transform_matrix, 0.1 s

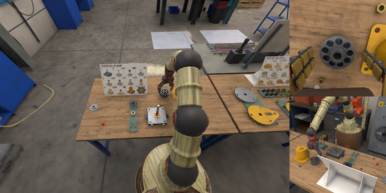R 619 -309 903, 0 1 -100, -20 -98 -1, 106. Base. Camera 48 157 1734, 56 -25 -79, -40 -92 0
matrix: 0.979 -0.202 -0.003 0.619 -0.202 -0.979 0.009 -0.309 -0.004 -0.008 -1.000 0.903; gripper: 0.106
base: 0.000 0.000 0.000

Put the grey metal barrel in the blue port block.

matrix: 0.979 -0.202 0.004 0.618 -0.202 -0.979 0.006 -0.308 0.003 -0.007 -1.000 0.883; gripper: 0.079
